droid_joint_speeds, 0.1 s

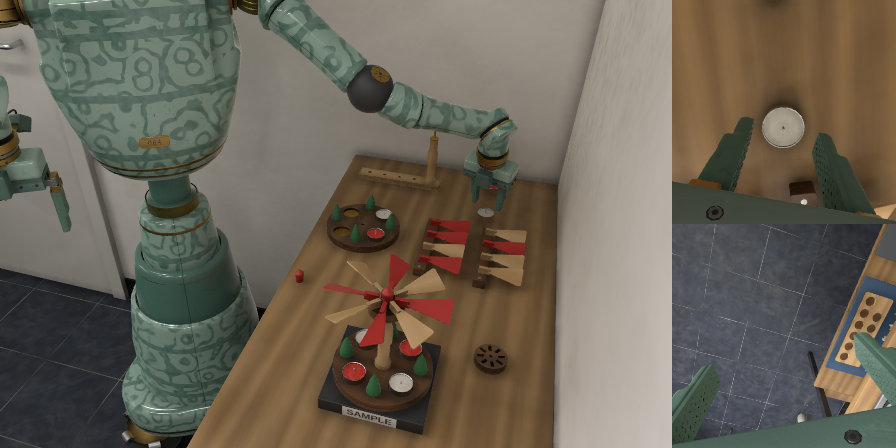R joints 100 38 -104 99 -114 96 -149, 469 -179 1100, 0 0 -100, 0 100 0, 110. L joints 53 32 110 48 88 75 23, 221 727 853, -13 14 -98, 75 66 -1, 50. Torso joints 449. Base. Camera 1282 119 1631, -79 18 -59, 22 97 0

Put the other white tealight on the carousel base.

[0.00, 0.00, 0.00, 0.00, 0.00, 0.00, 0.00, 0.00, 0.00, 0.00, 0.00, 0.00, 0.00, 0.00, 0.00, 0.55, 0.000, 0.000, 0.000, 0.00]
